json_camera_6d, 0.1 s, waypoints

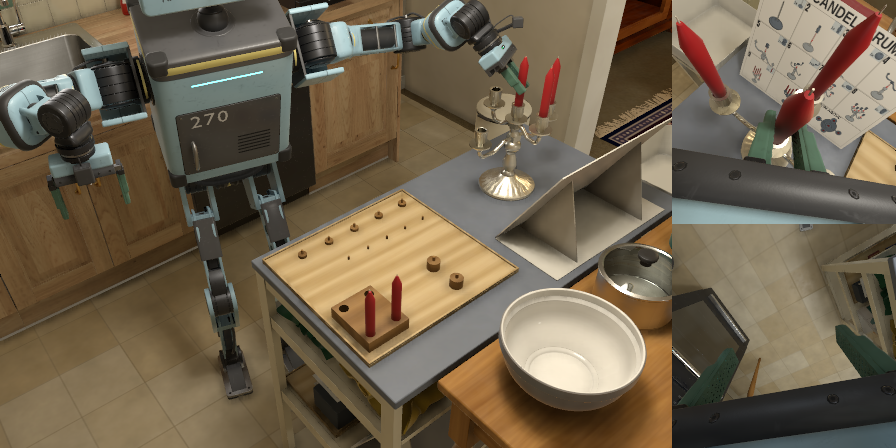R -483 -39 1330, 4 78 63, 93 -26 26, 110. L 457 -338 1626, 65 74 17, -46 57 -68, 19. Base. Camera 1077, -4 -78 -63
{"right": {"position": [-0.483, -0.039, 1.330], "rotation": [-0.369, -0.574, 0.731, 0.928, -0.263, 0.263], "gripper": 0.110}, "left": {"position": [0.457, -0.338, 1.626], "rotation": [0.600, -0.363, -0.713, -0.463, 0.568, -0.680], "gripper": 0.019}, "base": [0.000, 0.000, 0.000]}

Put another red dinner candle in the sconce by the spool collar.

{"right": {"position": [-0.483, -0.040, 1.329], "rotation": [-0.368, -0.575, 0.731, 0.929, -0.261, 0.263], "gripper": 0.110}, "left": {"position": [0.457, -0.334, 1.629], "rotation": [0.600, -0.358, -0.715, -0.463, 0.574, -0.675], "gripper": 0.000}, "base": [0.000, 0.000, 0.000]}
